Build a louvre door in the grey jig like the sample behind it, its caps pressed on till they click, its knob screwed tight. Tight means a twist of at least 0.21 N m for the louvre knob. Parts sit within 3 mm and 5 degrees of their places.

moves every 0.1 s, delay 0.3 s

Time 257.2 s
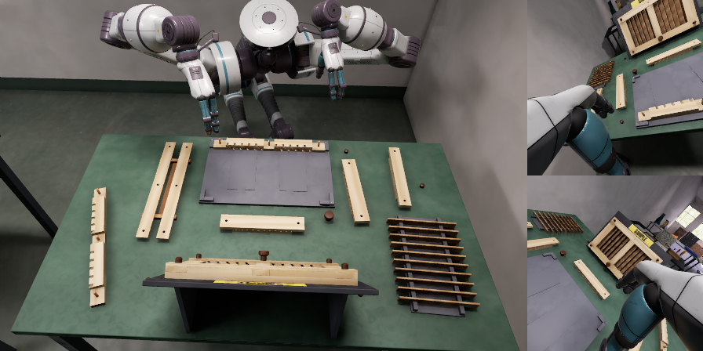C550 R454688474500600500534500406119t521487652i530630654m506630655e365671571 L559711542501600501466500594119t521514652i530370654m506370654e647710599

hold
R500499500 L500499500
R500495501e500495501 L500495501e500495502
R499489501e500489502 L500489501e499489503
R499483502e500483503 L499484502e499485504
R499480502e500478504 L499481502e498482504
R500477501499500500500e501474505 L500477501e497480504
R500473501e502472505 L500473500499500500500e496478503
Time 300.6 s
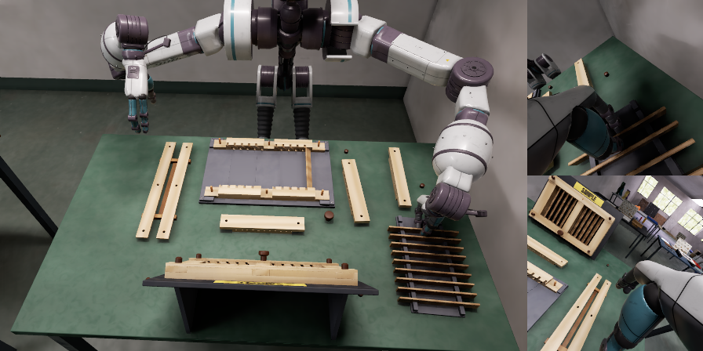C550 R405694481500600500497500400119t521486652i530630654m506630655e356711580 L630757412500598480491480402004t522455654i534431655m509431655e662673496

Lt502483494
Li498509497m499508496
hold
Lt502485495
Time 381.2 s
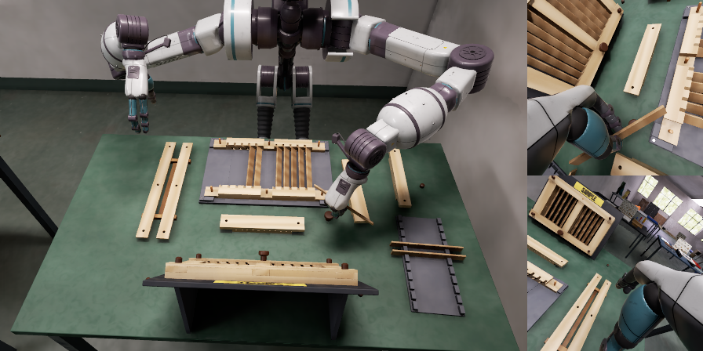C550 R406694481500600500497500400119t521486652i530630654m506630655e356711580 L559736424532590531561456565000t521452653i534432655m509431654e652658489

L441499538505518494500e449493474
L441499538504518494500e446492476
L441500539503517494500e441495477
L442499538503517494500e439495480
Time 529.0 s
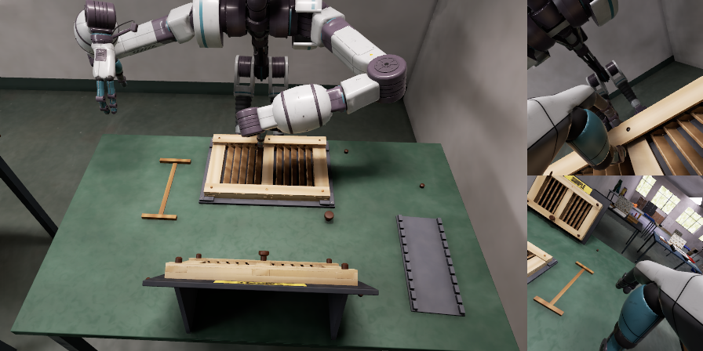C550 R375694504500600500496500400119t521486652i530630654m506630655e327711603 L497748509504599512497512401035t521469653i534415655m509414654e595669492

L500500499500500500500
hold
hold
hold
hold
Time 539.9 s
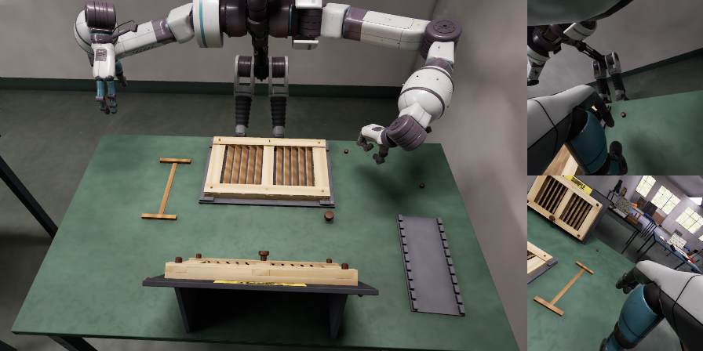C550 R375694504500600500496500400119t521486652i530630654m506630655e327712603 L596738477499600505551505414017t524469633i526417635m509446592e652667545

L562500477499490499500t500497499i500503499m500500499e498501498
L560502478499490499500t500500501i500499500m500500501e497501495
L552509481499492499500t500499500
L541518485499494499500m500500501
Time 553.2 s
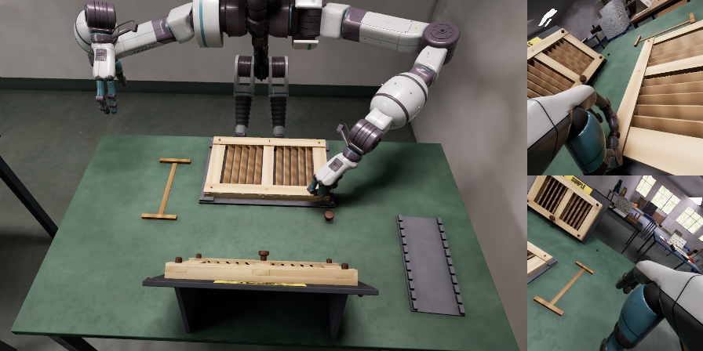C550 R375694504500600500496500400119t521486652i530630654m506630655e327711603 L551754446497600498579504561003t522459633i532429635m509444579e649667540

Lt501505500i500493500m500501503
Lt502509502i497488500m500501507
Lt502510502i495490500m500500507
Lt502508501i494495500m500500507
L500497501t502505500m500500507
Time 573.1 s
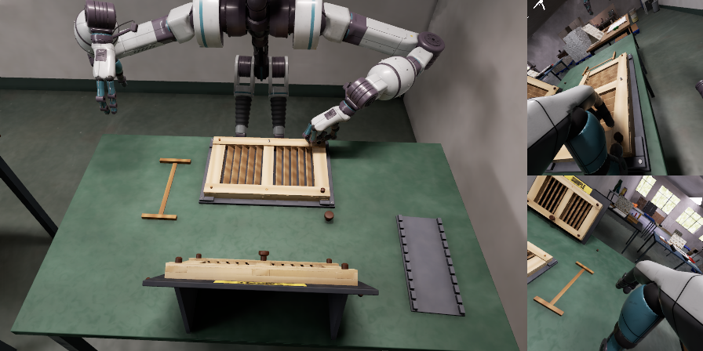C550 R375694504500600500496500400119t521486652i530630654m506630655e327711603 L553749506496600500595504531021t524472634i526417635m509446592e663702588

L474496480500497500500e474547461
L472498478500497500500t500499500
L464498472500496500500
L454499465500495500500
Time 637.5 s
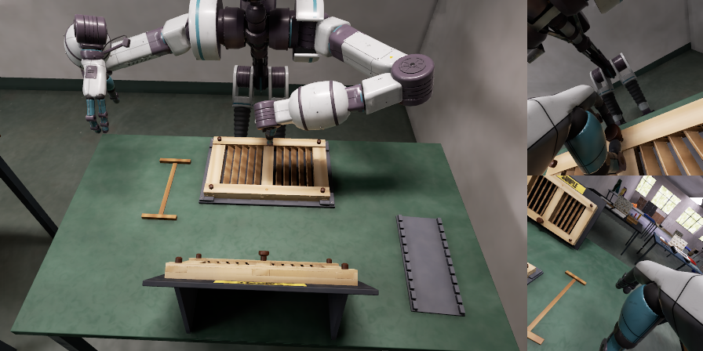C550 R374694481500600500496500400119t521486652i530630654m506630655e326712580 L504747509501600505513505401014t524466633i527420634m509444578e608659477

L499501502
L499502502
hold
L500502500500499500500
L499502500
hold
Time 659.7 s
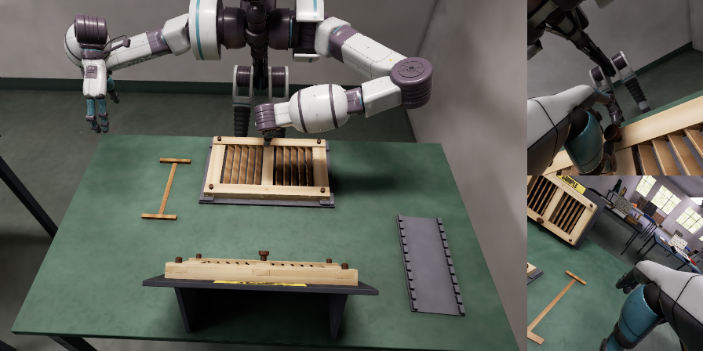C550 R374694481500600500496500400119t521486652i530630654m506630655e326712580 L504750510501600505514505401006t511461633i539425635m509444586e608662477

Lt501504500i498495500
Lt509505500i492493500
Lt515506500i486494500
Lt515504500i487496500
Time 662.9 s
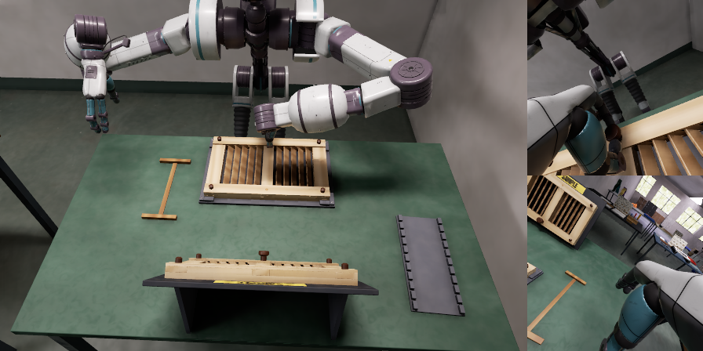C550 R374694481500600500496500400119t521486652i530630654m506630655e326712580 L504750510501600505514505401013t524466633i526420635m509444586e608662477

L500501500t495490498i505510497
Lt496489498i504510497
Lt498489498i502510497
Lt500489498
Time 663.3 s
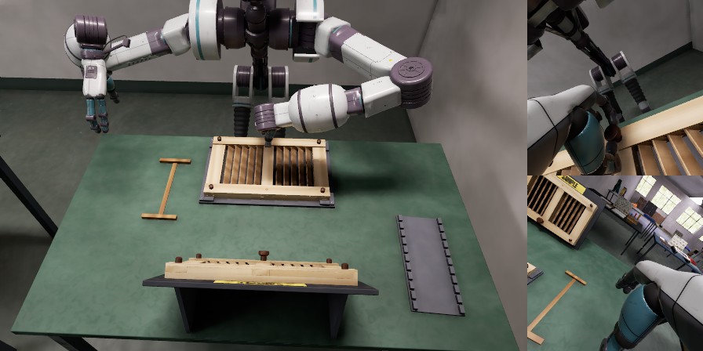C550 R374694481500600500496500400119t521486652i530630654m506630655e326712580 L504750510501600505514505401011t517464633i534421635m509444586e608662477

Lt497499500i503500500
Lt496502500i503497500
Lt497504500
Lt503505500i497494500
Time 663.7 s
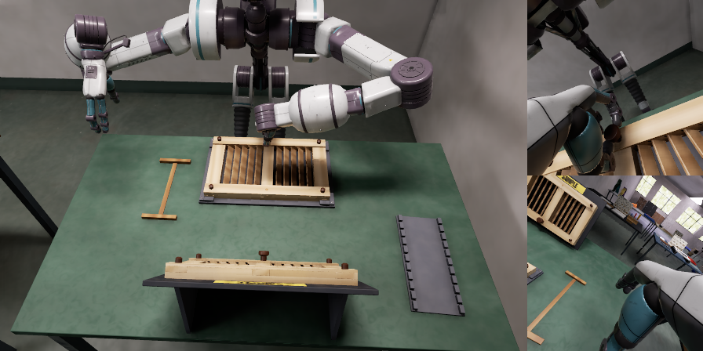C550 R374694481500600500496500400119t521486652i530630654m506630655e326712580 L504750510501600505514505401005t510460633i540426635m509444586e608662477

Lt511505500i491493500
Lt515505500i486493500
Lt513503500i488497500
Lt508499499i493502499
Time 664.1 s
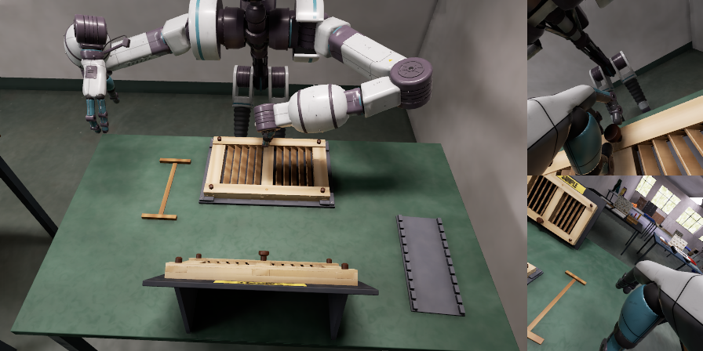C550 R374694481500600500496500400119t521486652i530630654m506630655e326712580 L504750510501600505514505401012t509464633i541420635m509444586e608662477

Lt504495499i498508499
Lt502491498i500510498
Lt499492498i500509498
Lt498492498i501508498
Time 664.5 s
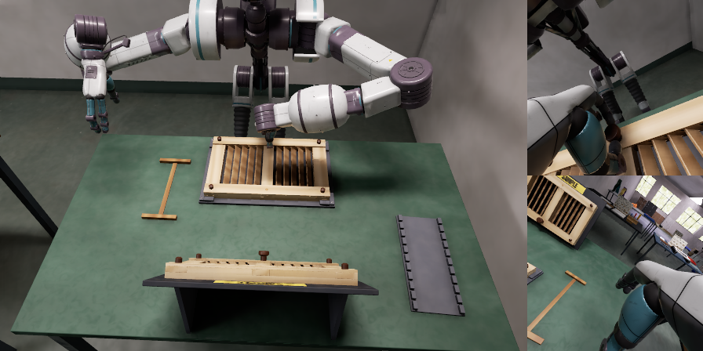C550 R374694481500600500496500400119t521486652i530630654m506630655e326712580 L504750510501600505514505401016t524467633i527417635m509444586e608662477

Lt497492498i503508498
Lt496491498i505508498
Lt495491498i505509497
Lt495490498i505509497
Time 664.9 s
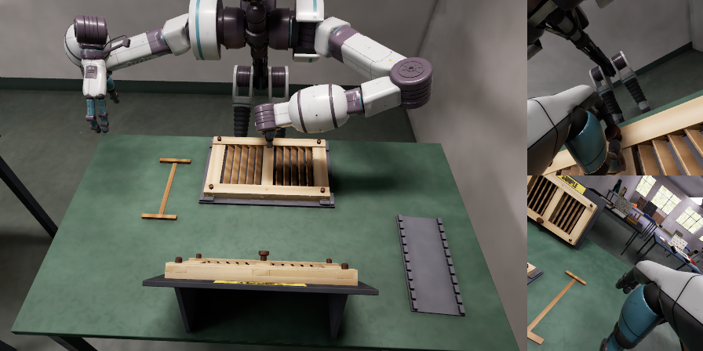C550 R374694481500600500496500400119t521486652i530630654m506630655e326712580 L504750510501600505514505401014t523466633i527420635m509444586e608662477

Lt496489498i504510497
Lt497489498i503510497
Lt499489497i501510497
Lt497498500i503502500
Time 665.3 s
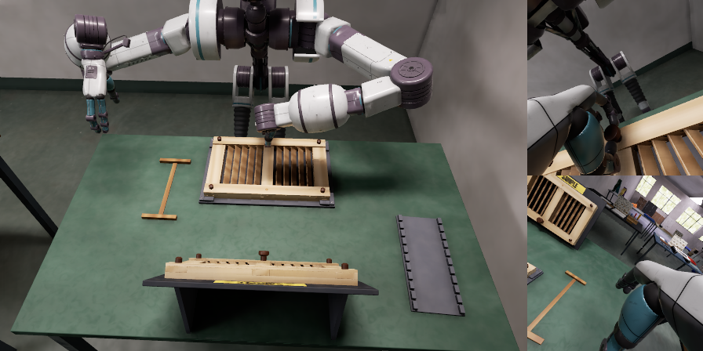C550 R374694481500600500496500400119t521486652i530630654m506630655e326712580 L504750510501600505514505401010t515464634i535422636m509444586e608662477

Lt496501500i503498500
Lt496503500i502496500
Lt500504500i499495500
Lt508505500i494494500
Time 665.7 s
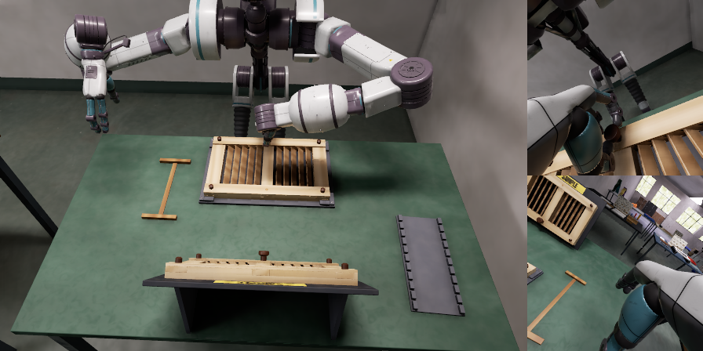C550 R374694481500600500496500400119t521486652i530630654m506630655e326712580 L504750510501600505514505401006t510461634i541426636m509444586e608662477

Lt514505500i488494500
Lt515504500i486495500
Lt510501499i490499499
Lt505496499i496505499
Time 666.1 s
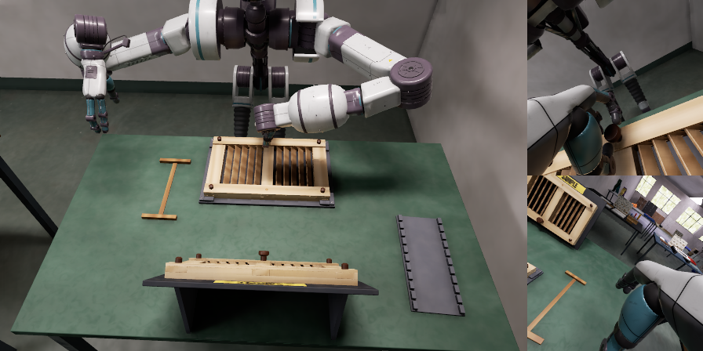C550 R374694481500600500496500400119t521486652i530630654m506630655e326712580 L504750510501600505514505401014t512465634i539419636m509444586e608662477

Lt502492498i500509498
Lt500491498i501510498
Lt499492498
Lt498492498i502508498
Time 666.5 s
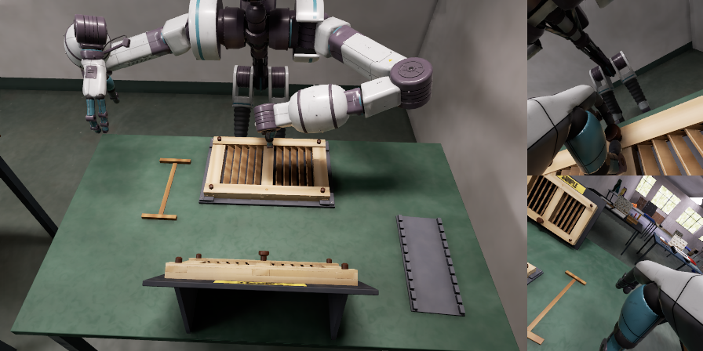C550 R374694481500600500496500400119t521486652i530630654m506630655e326712580 L504750510501600505514505401015t524467633i527418635m509444586e608662477

Lt497492498i504508497
Lt495491498i505509497
Lt495490498i506510497
Lt495489498i505510497
Lt496489498i503510497
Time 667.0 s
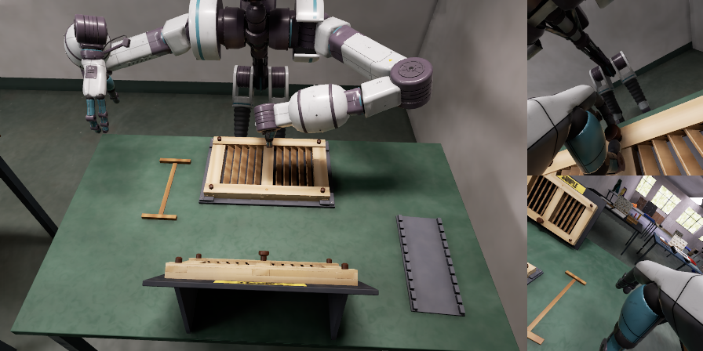C550 R374694481500600500496500400119t521486652i530630654m506630655e326712580 L504750510501600505514505401013t522465634i529420636m509444586e608662477

Lt498489498i501510497
Lt497497500i503503500
Lt497500500i503500500
Lt496502500i503497500
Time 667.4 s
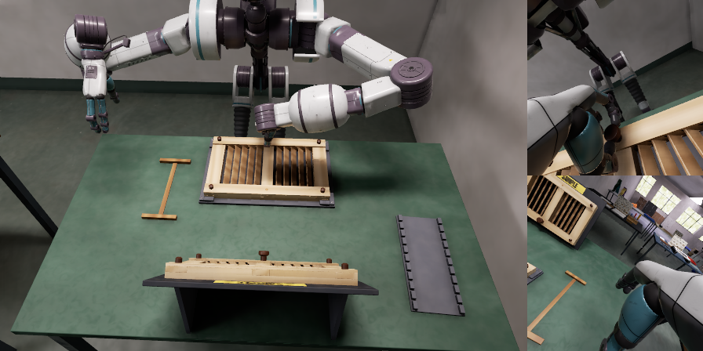C550 R374694481500600500496500400119t521486652i530630654m506630655e326712580 L504750510501600505514505401008t513462634i538424636m509444586e608662477

Lt498503499i501496499
Lt505505500i496494500
Lt512506500i489493500
Lt516505500i486494500
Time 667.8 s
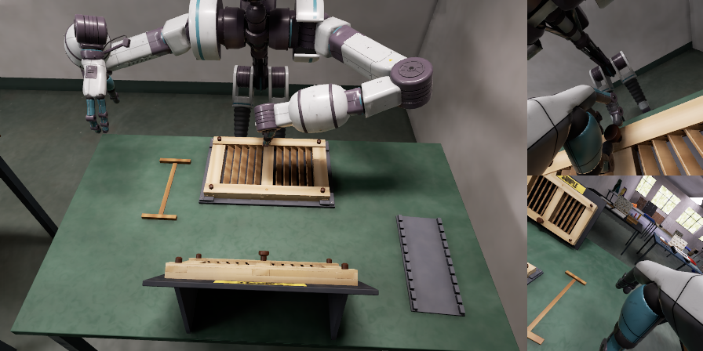C550 R374694481500600500496500400119t521486652i530630654m506630655e326712580 L504750510501600505514505401007t508461634i542424636m509444586e608662477

Lt512502500i489498500
Lt507498499i494503499
Lt502494498i498508498
Lt501491498i500510498
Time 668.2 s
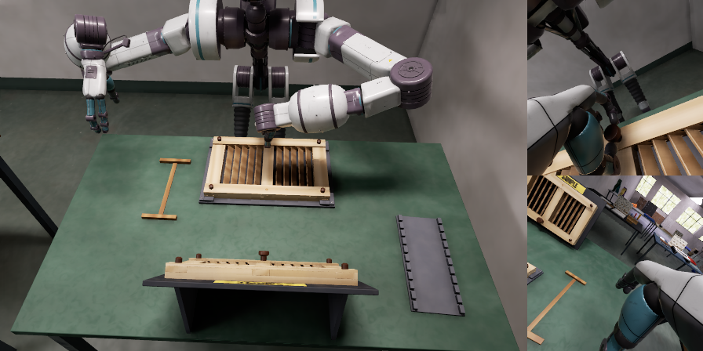C550 R374694481500600500496500400119t521486652i530630654m506630655e326712580 L504750510501600505514505401017t518467633i533416636m509444586e608662477

Lt499492498
Lt498492498i502508498
Lt497492498i504508497
Lt496491498i505508497
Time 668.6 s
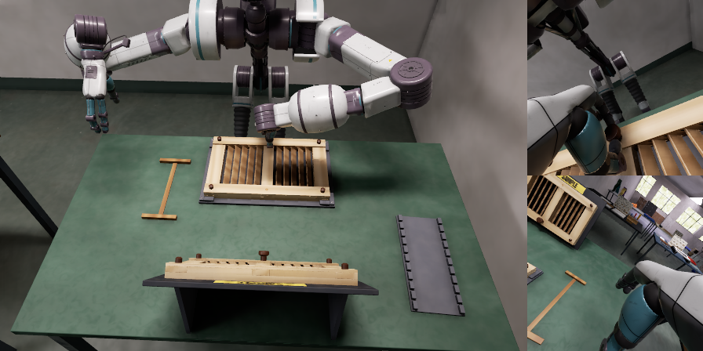C550 R374694481500600500496500400119t521486652i530630654m506630655e326712580 L504750510501600505514505401014t524466633i527420635m509444586e608662477

Lt495491498i505509497
Lt495490497i504510497
Lt496489497i504510497
Lt497489498i503510497
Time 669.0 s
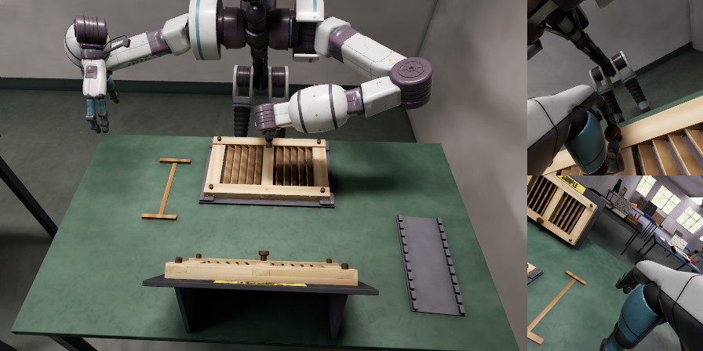C550 R374694481500600500496500400119t521486652i530630654m506630655e326712580 L504750510501600505514505401013t521465634i530420636m509444586e608662477

Lt499489498i501509497
Lt497498500i503501500
Lt496502500i503497500
Li502496500
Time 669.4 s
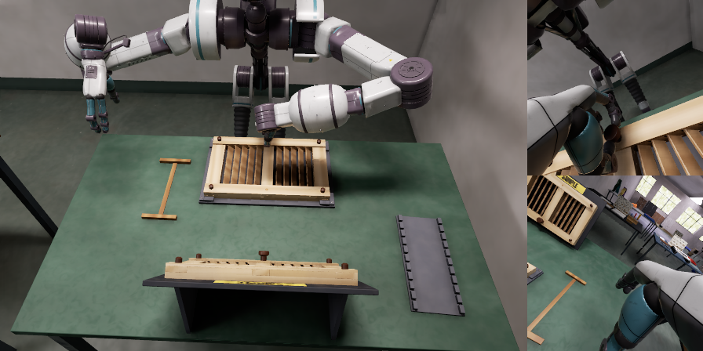C550 R374694481500600500496500400119t521486652i530630654m506630655e326712580 L504750510501600505514505401007t512462633i539424635m509444586e608662477

Lt501504500i498495500
Lt509505500i492494500
Lt515506500i487494500
Lt514504500i487495500
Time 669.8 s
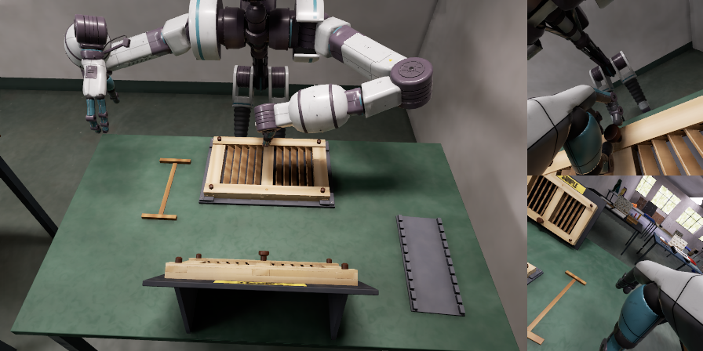C550 R374694481500600500496500400119t521486652i530630654m506630655e326712580 L504750510501600505514505401008t508462633i543423635m509444586e608662477

Lt509500499i492500499
Lt504495499i497506499
Lt502492498i500510498
Lt499492498i500509498
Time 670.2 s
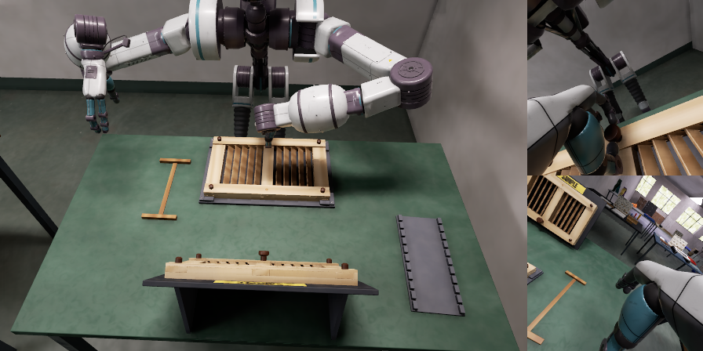C550 R374694481500600500496500400119t521486652i530630654m506630655e326712580 L504750510501600505514505401018t521468633i530416635m509444586e608662477

Li501508498
Lt497492498i502508498
Lt496492498i504508498
Lt495491498i505509497
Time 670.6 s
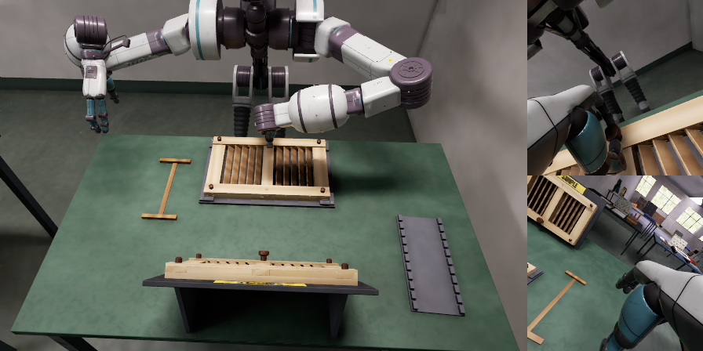C550 R374694481500600500496500400119t521486652i530630654m506630655e326712580 L504750510501600505514505401014t524466633i527420635m509444586e608662477

Lt495490498i506509497
Lt496489498i505510497
Lt496489498i503510497
Lt498489498
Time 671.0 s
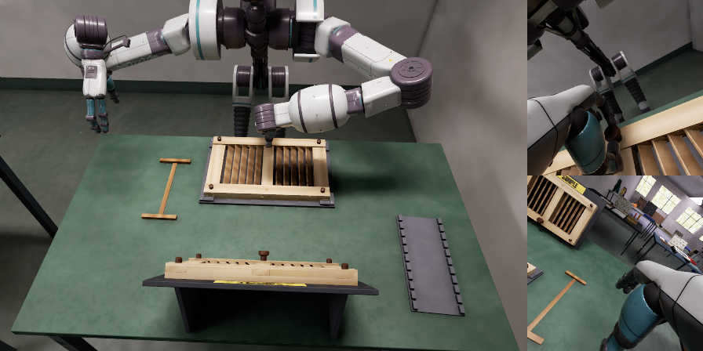C550 R374694481500600500496500400119t521486652i530630654m506630655e326712580 L504750510501600505514505401012t519465633i531421636m509444586e608662477

Lt497497500i503502500
Lt496500500i503499500
Lt496502500i503497500
Lt499504500i501496500
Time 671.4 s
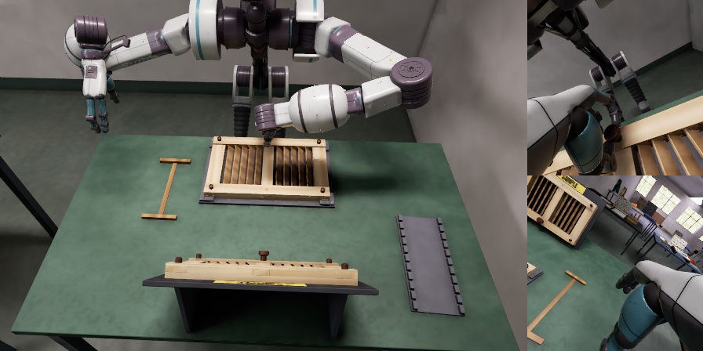C550 R374694481500600500496500400119t521486652i530630654m506630655e326712580 L504750510501600505514505401006t511461634i539425635m509444586e608662477

Lt506505500i495494500
Lt513506500i488493500
Lt516505500i486495500
Lt512502499i490499499
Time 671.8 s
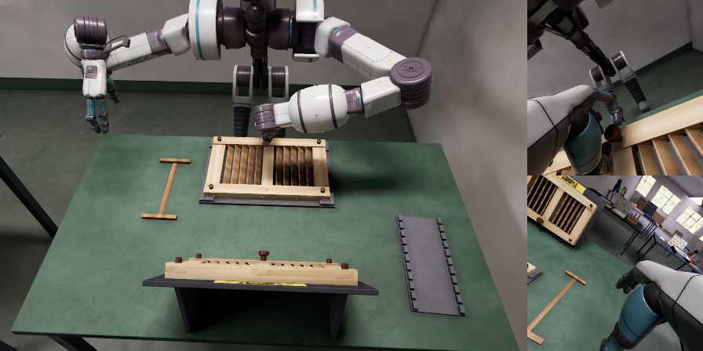C550 R374694481500600500496500400119t521486652i530630654m506630655e326712580 L504750510501600505514505401008t507462634i542423636m509444586e608662477

Lt506497499i495504499
Lt502493498i499509498
Lt501491498i500510498
Lt499492498i501508498
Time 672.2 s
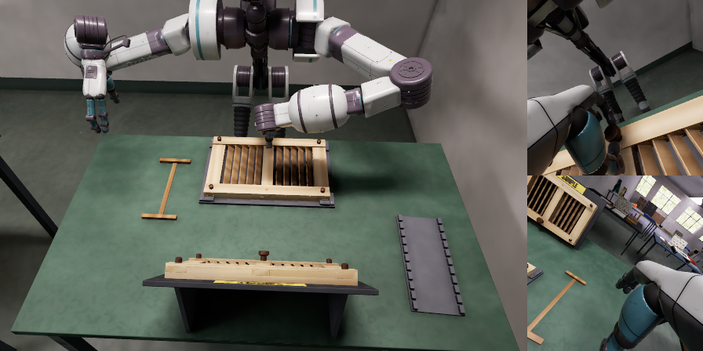C550 R374694481500600500496500400119t521486652i530630654m506630655e326712580 L504750510501600505514505401018t523468634i528416635m509444586e608662477

Lt498492498i502508498
Lt497492498i504508498
Lt495491497i505508497
Lt494490498i505509497
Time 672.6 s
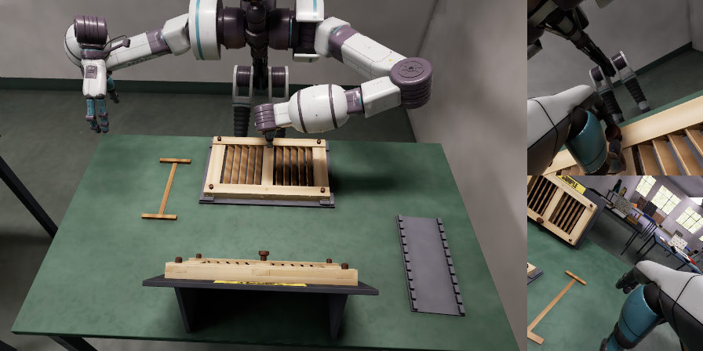C550 R374694481500600500496500400119t521486652i530630654m506630655e326712580 L504750510501600505514505401014t524466633i527420635m509444586e608662477

Lt495489498i505510497
Lt496489498i504510497
Lt497489498i502510497
Li500509497
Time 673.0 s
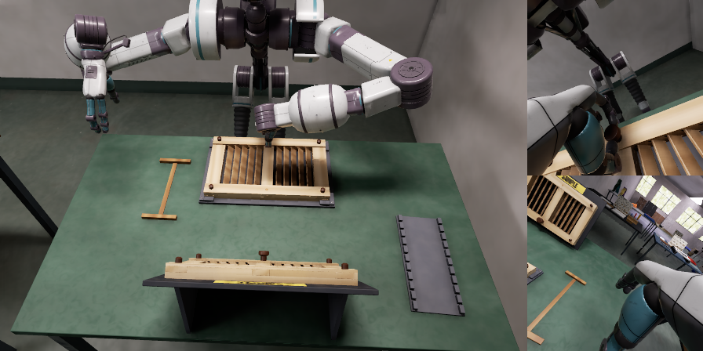C550 R374694481500600500496500400119t521486652i530630654m506630655e326712580 L504750510501600505514505401011t517464633i534421636m509444586e608662477

Lt496499500i502500500
Lt496502500i503497500
Lt497504500i502496500
Lt503505500i497494500
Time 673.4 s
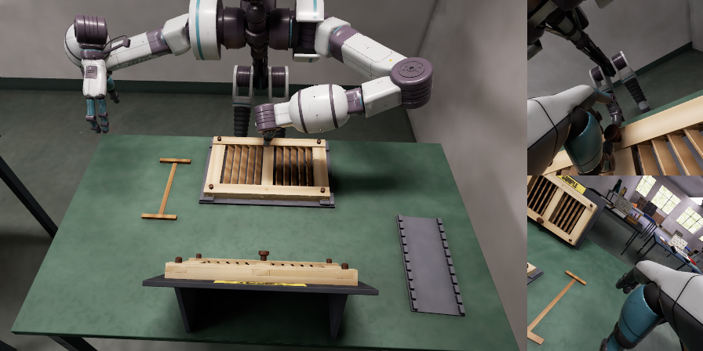C550 R374694481500600500496500400119t521486652i530630654m506630655e326712580 L504750510501600505514505401005t510460633i541426635m509444586e608662477

Lt511506500i491493500
Lt515505500i486494500
Lt514503500i488497500
Lt508499499i493502499
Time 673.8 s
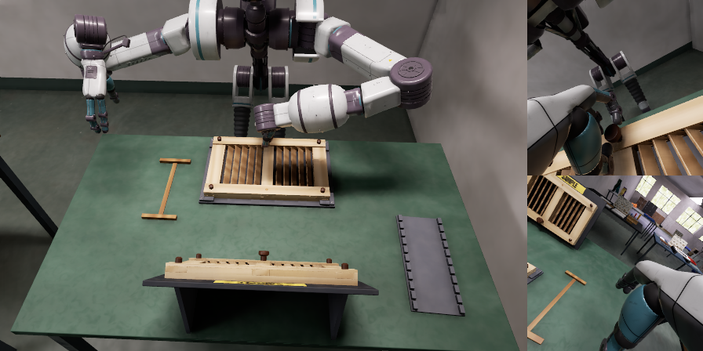C550 R374694481500600500496500400119t521486652i530630654m506630655e326712580 L504750510501600505514505401012t509464634i541420635m509444586e608662477

Lt504495498i498507498
Lt501491498i500510498
Lt499492498i501509498
L500500500t498492498
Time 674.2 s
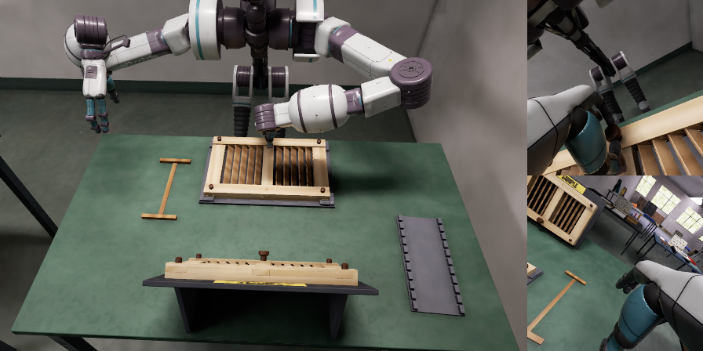C550 R374694481500600500496500400119t521486652i530630654m506630655e326712580 L504750510501600505514505401016t524467633i527417635m509444586e608662477

Lt497492498i503508498
Lt496492498i504508498
Lt495491498i505509498
Lt495490497i505509497
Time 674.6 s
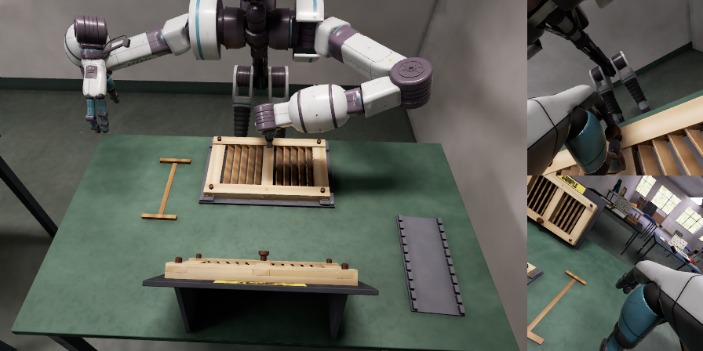C550 R374694481500600500496500400119t521486652i530630654m506630655e326712580 L504750510501600505514505401013t523466633i527420635m509444586e608662477

Lt495489498i504510497
Lt496488498i503510497
Li501510497
Lt496498500i503502500
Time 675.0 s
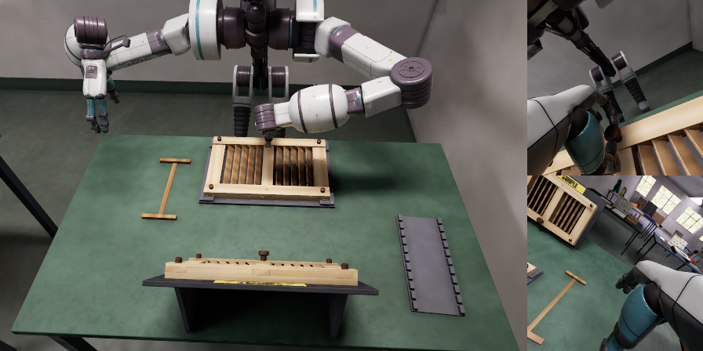C550 R374694481500600500496500400119t521486652i530630654m506630655e326712580 L504750510501600505514505401011t516464633i535422636m509444586e608662477

Lt496501500i503498500
Lt496503500i503496500
Lt501504500i500495500
Lt508505500i494494500
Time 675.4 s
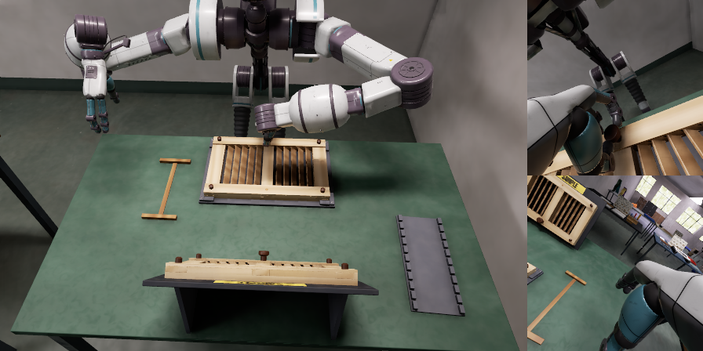C550 R374694481500600500496500400119t521486652i530630654m506630655e326712580 L504750510500600505514505401006t509461634i541425636m509444586e608662477

Lt514505500i487494500
Lt515504500i486495500
Lt510501499i490500499
Lt505497499i496505499
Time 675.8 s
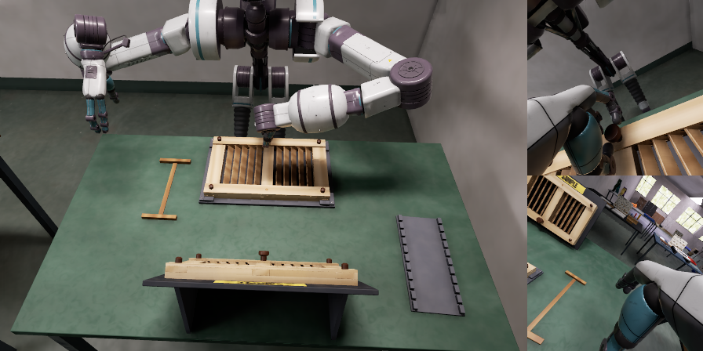C550 R374694481500600500496500400119t521486652i530630654m506630655e326712580 L504750510501600505514505401013t512465634i539419636m509444586e608662477

Lt502492498i499509498
Lt499491498i501510498
hold
Lt498492498i503508498
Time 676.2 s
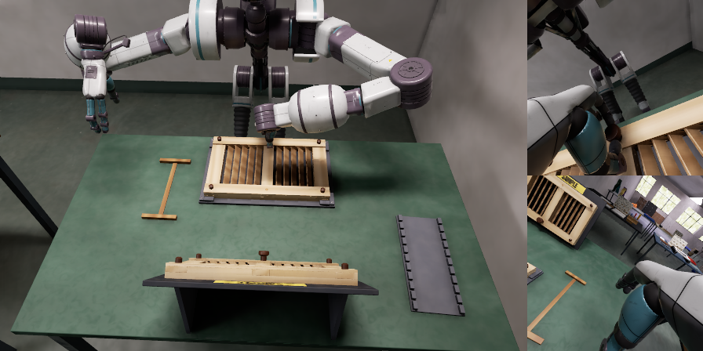C550 R374694481500600500496500400119t521486652i530630654m506630655e326712580 L504750510501600505514505401015t524467633i527418635m509444586e608662477

Lt497492497i504508497
Lt495491497i505509497
Lt495490498i505509497
Lt495490498i504510497
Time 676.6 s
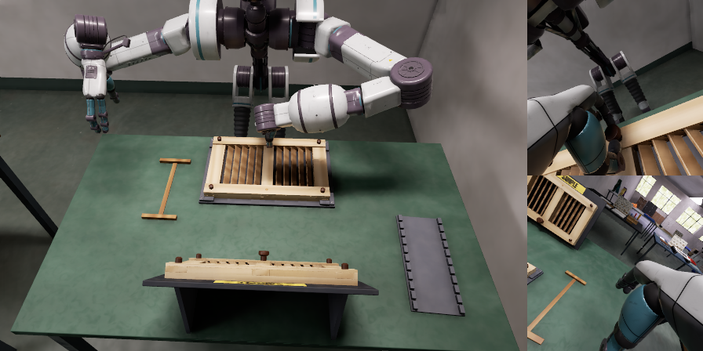C550 R374694481500600500496500400119t521486652i530630654m506630655e326712580 L504750510501600505514505401013t522465634i528420636m509444586e608662477

Lt496489498i503510497
Lt498489498i502510497
Lt497497500i504503500
Lt496500500i503500500
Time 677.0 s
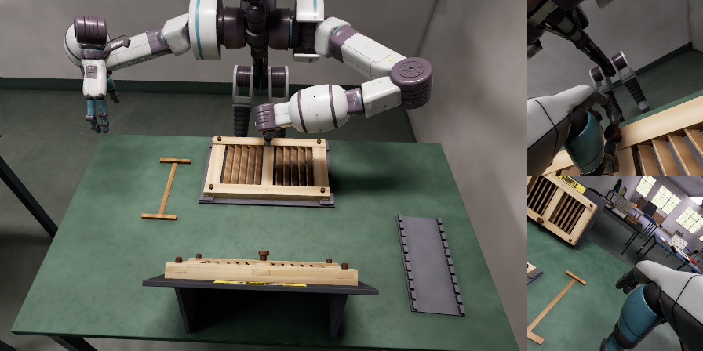C550 R374694481500600500496500400119t521486652i530630654m506630655e326712580 L504750510501600505514505401009t514463633i536423636m509444586e608662477

Lt496502500i503497500
Lt498503500i501496500
Lt505505500i496494500
Lt512505500i489493500
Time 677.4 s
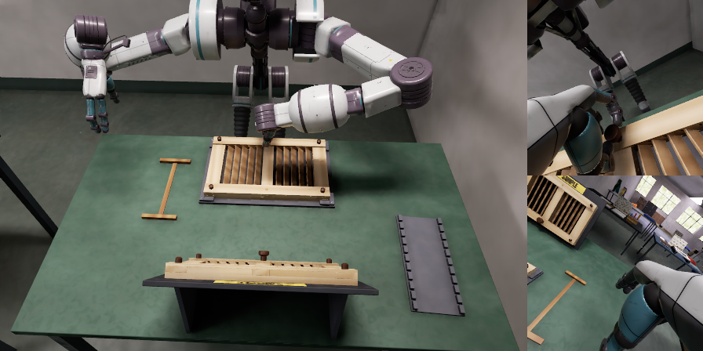C550 R374694481500600500496500400119t521486652i530630654m506630655e326712580 L504750510501600505514505401007t508461634i542425636m509444586e608662477

Lt516505500i486494500
Lt512502499i488498499
Lt507498499i494503499
Lt503494498i499508498
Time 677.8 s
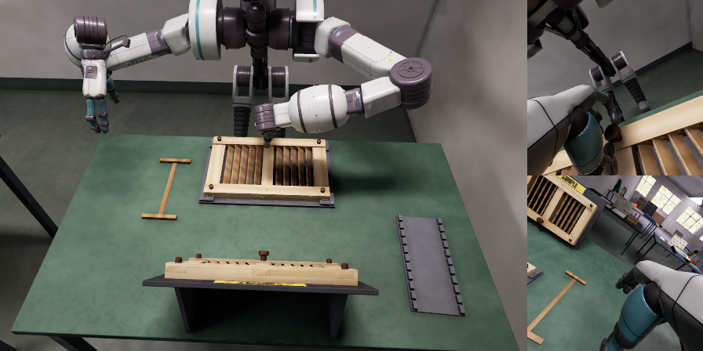C550 R374694481500600500496500400119t521486652i530630654m506630655e326712580 L504750510501600505514505401015t515466634i535417636m509444586e608662477

Lt501491498i500510498
Lt499492498i501509498
Lt498492498i502508498
Lt497492498i504508498
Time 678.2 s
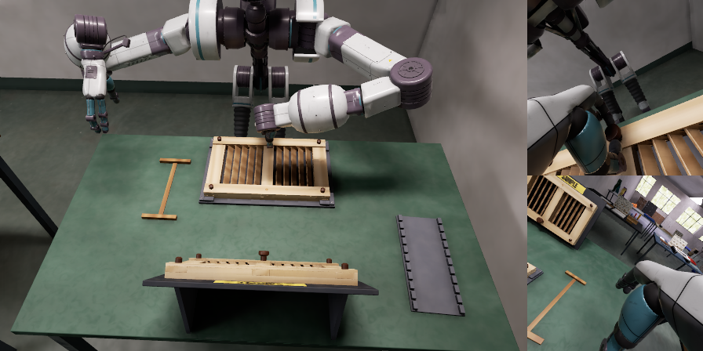C550 R374694481500600500496500400119t521486652i530630654m506630655e326712580 L504750510501600505514505401014t524466633i527419635m509444586e608662477

Lt496492498i505508497
L500501500t495491498i505509497
Lt495490498i505510497
Lt496489498i504510497
